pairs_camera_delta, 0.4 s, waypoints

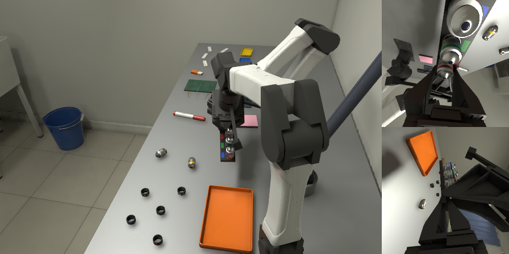R 111 6 929, -45 70 -55, -4 -63 -77, 7. L 110 2 920, 6 32 94, -100 0 6, 41. Camera 687, -3 -81 -59

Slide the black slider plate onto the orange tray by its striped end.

R: position x=+0 y=+1 z=+1 rotation rx=-0.1 ry=+0.1 rz=+0.0 grip=+19 | L: position x=+1 y=+0 z=+0 rotation rx=+0.1 ry=+0.2 rz=+0.3 grip=-10
